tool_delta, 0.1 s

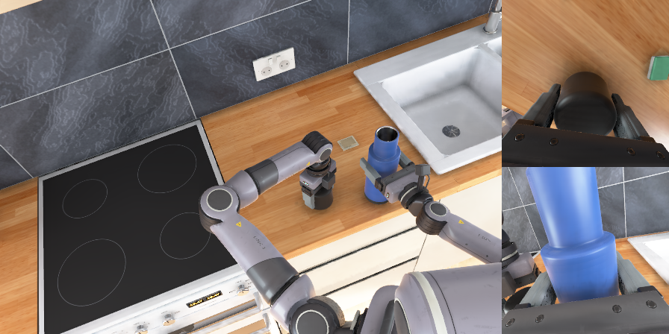R 193 868 667, -41 0 91, 91 1 41, 76. L 35 976 643, 0 100 1, 70 -1 71, 74. Camera 1014, -13 78 61, 99 16 0

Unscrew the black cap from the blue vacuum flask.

R501500500500500500490 L500500511500500501490
